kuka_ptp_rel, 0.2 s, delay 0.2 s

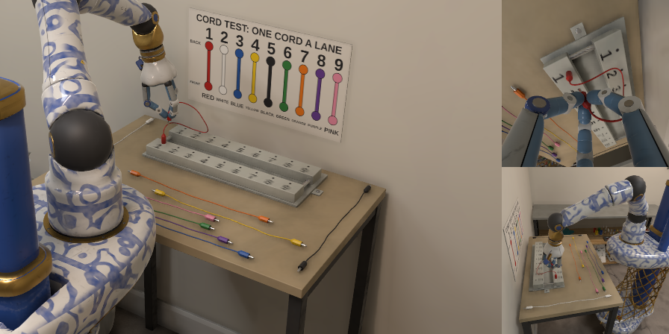R joints -52 53 -47 83 27 56 59, 581 155 117, 10 -22 -97, 55 -80 24, 7, tips 0 -11 144, 11 5 145, -11 5 144. Torso joints 528. Base. Camera -867 -802 940, 78 39 -49, 47 -88 5

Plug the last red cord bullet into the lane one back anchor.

PTP_REL {A1 3.34, A2 4.97, A3 0.25, A4 -8.91, A5 -0.62, A6 2.51, A7 1.84}
GRIP(4.3)
SET_middle({middle_x 0.2, middle_y 1.1, middle_z 0.0})
